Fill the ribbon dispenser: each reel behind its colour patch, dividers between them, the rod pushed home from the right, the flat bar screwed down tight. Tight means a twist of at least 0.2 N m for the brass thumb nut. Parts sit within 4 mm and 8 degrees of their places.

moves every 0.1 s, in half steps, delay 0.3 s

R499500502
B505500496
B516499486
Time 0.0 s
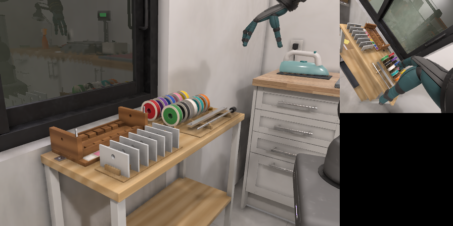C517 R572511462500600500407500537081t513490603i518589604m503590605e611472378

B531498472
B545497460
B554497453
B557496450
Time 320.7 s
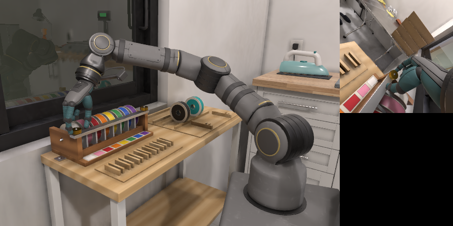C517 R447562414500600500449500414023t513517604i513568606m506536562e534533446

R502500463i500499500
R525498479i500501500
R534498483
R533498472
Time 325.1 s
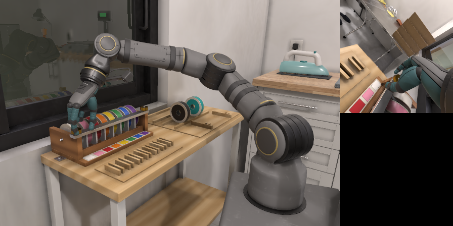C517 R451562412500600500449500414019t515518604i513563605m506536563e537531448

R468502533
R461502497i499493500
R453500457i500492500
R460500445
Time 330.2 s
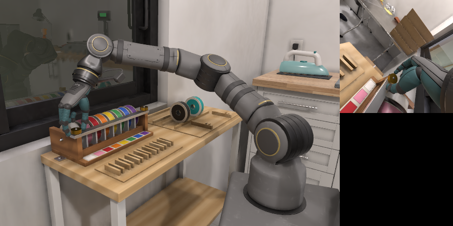C517 R446562410500600500445500416021t512516604i512562606m506536562e533531445

hold
Rt500505500i500493500
R499498502500502500500
Ri500493500
Rt501504500i501493500
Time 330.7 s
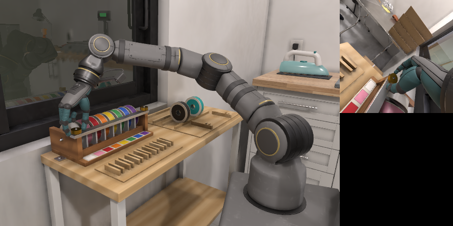C517 R446562410500600500443500418020t512517604i512562606m506536562e534530446

Rt501505499i501492498
Rt502518495i503480493m500500498
Rt503530488i505470485m500500497
Rt504533485i507467482
R502500501500510500500t505534485i507467482m500500497e507500508
R502500501500520500500i506467482m500500497
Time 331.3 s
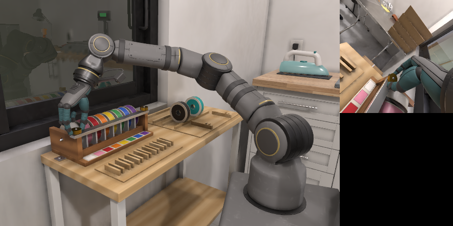C517 R446562410500600500443500418011t512522604i513554606m506536561e534530445

R502498501500530500500
R499498502500534500500t507533485m500500497
R499500502500536500500
R500498503500536500500
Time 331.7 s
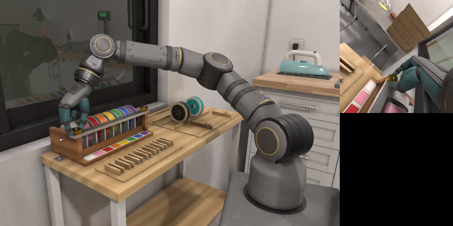C517 R446562410500600500438500421010t510523604i513553605m506536558e535530446

R500498503499536502500t511533485m500500498
R500498503500536500500
R500498503500536500500
R500500503500536500500t514534485i506468483m500501499
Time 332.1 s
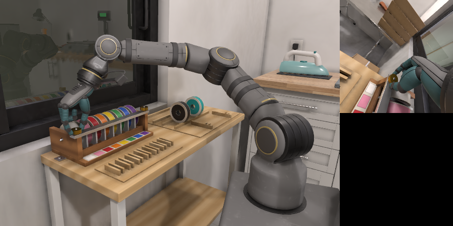C517 R446562410500600500425500434009t506523604i514553605m506536555e539526446

R500500503500536500500
R500498503500536500500
R500498503500538500500
R500498503500538500500t516534484m500501499
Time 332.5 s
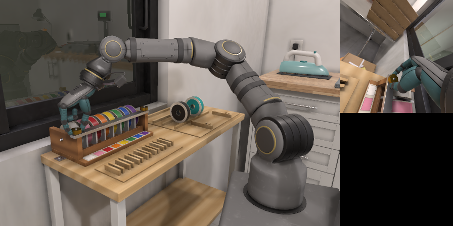C517 R446562410500600500414500449010t506523604i514553605m506537554e543522445

R503498497500536500500
R502500494500536500500
R502500494500536500500
R503498493500536500500
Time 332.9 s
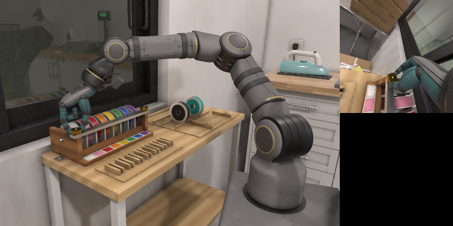C517 R446562411500600500405500469009t508524604i513553605m506538553e546515440

R503498493500536500500
R503498493500534500500
R503498493498526499500t518532484i507469484
hold
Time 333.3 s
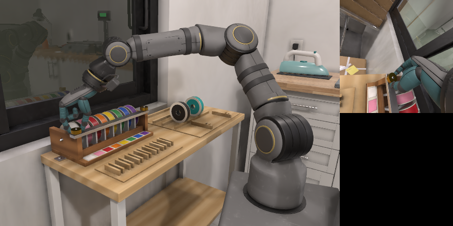C517 R446562411500600500401500485008t506525603i513553605m506538552e547511436

hold
hold
hold
Rt520532483
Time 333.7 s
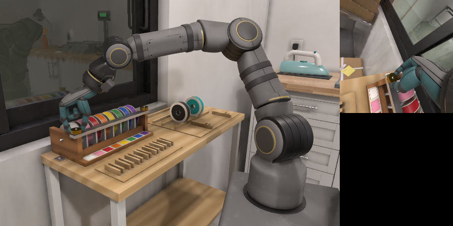C517 R446562411500600500400500497008t505525603i513553605m506538552e548508432

R502498491500502500500
R502498491500512500500
R502498491500522500500
R502498491500530500500t521532483i507470485
R502498491500532500500
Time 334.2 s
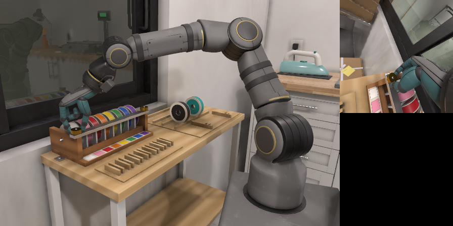C517 R446562411500600500400500498008t506525603i513553605m506538552e548507431

R501496480500524500500t507526487i506471483
hold
hold
Rt510519491i506473484
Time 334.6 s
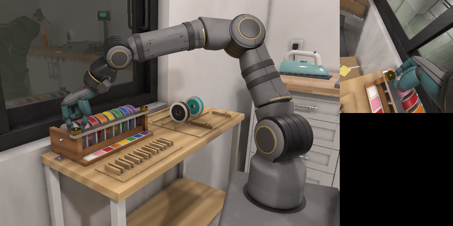C517 R446563413500600500401500511001t511530602i513549605m506538552e549505427

Rt507509496i506473484
Rt506508497i506472484
Rt507507498
Rt506498502i504481491m500499502
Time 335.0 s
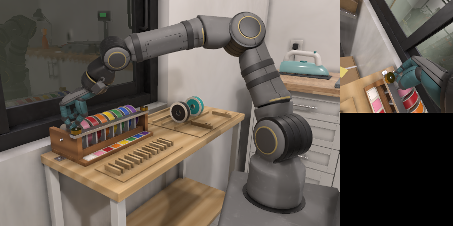C517 R445563413500600501402500518000t509546595i514547604m506538552e548504425

Rt504482507i501500499m500499503
R508494481t501470508i499515501m500498508
R508492481t502467508i499517500m500499505
R510480485498498499500t506461508i499516500
R507472488t511462506i500506500m499500504
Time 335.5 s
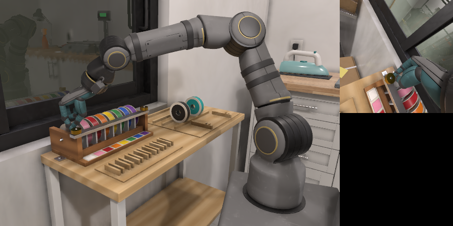C517 R445562412500600501402500518000t508546596i514548605m506538554e548504425

R508462491t514461505
R503460500t509485501m500500503
R499468504t501506500i500499500
Rt498513500
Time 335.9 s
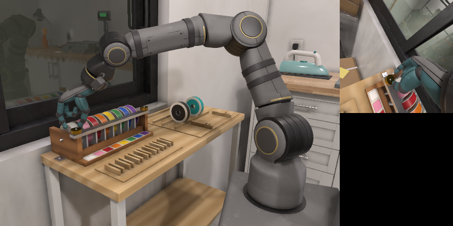C517 R446560410500600500401500517019t508519603i513565605m505536560e548504425

Rt497510500
hold
Rt499503500
hold
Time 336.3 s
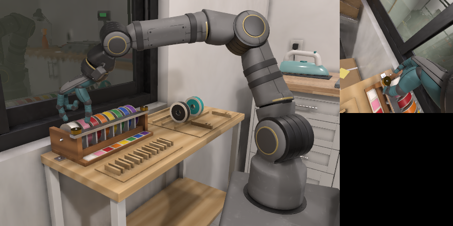C517 R446554410500600500401500517028t514509604i513564605m505536562e549504424

R502500501500498500500i500498500
R502500501500490500500t500503500i500496500
R502502501500478500500t501512498i501487498m500500498
R499506502500466500500t500503500i500497500m499500500
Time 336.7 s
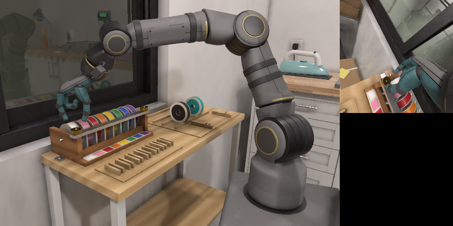C517 R446554410500600500401500517023t513515604i513564605m505536562e549504424

R499506502500460500500t500498501i500504501
R499506502500456500500i499507501m500500501
R500506503499454502500
R502506501499452502500
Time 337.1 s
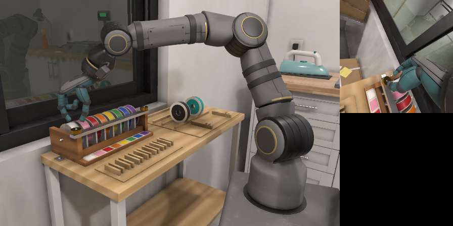C517 R446555410500600500400500505013t513521604i513557605m505536562e549505427

R502506501499452502500
R500506500500452500500
R500508500500452500500
R500508500498452499500
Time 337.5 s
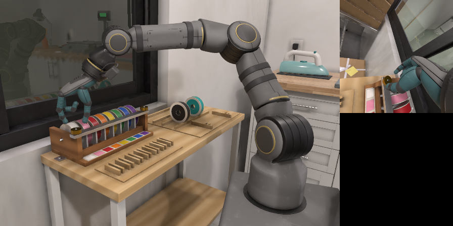C517 R446556410500600500402500481020t513517605i513562605m505536562e548510435

R500508500498452499500
R499508502500452500500
R499510502500456500500
R500520500500468500500
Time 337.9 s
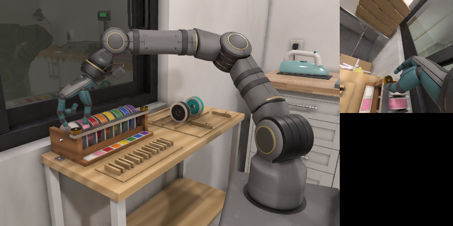C517 R446557410500600500410500456020t513517605i513562605m505536562e545516441

R502530501
R500526500500492500500
hold
R500506500
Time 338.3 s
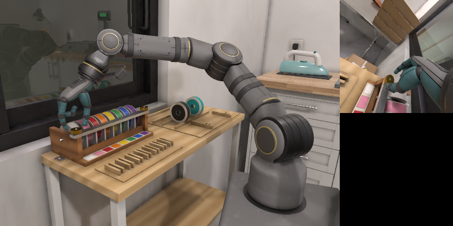C517 R446559410500600500422500437020t513517605i513562605m505536562e541523445

hold
hold
hold
Rt500505499i500497500
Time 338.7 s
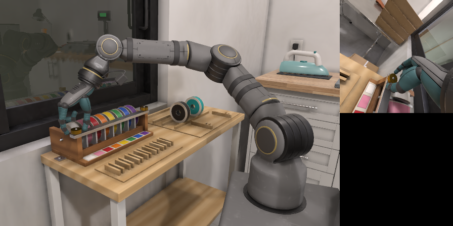C517 R446562410500600500423500436020t513517605i513562605m505536562e540525446

Rt500508499i500495500
Rt500507500i500495500
Rt500499500i500495500
Ri500495500
Ri500495500
Rt501508498i501493498
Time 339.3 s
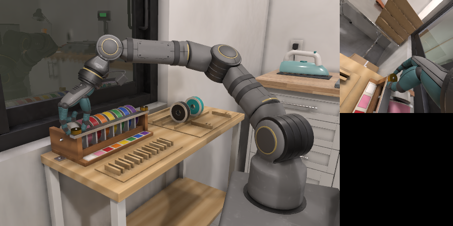C517 R446562410500600500423500436014t513521605i513558605m505536562e540525446

R500500503t502520495i503484494m500500498
R500500503500510500500t502521494i503482493m500500497
R502500501500520500500
R500500500500528500500t502516496i502486495m500500497
R500500500500532500500t503519494i502483494
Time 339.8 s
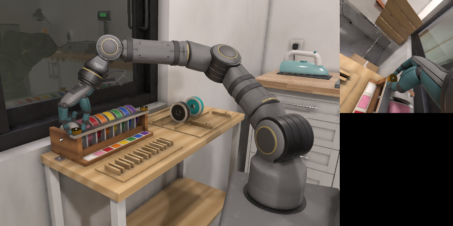C517 R446562410500600500423500436011t513522604i513554605m505536562e540525446

R500500500500532500500t505523492i503480492m500500497
R500500500500532500500t505526490i503477490
R499500502500534500500t506529488i504474488m500500497
R499498502500534500500t505531487i503472486
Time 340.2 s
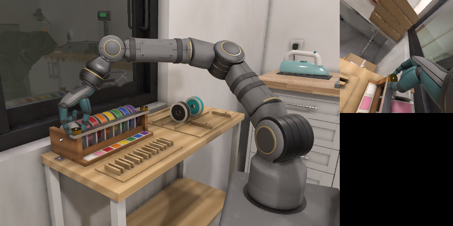C517 R446562410500600500416500445011t511522604i514554605m505537558e542522445

R499498502500534500500t504532485i502471484m500500498
R498498506500534500500i504472485m500501498
R498498506500534500500t505531485
R497498507500534500500
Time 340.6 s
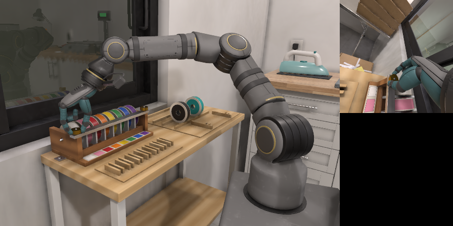C517 R446562409500600500408500461008t513524604i515552605m505537555e545516441

R497498507500534500500
R498498509500532500500
R498498509502524501500
R498498509502516501500t510532485i504474486
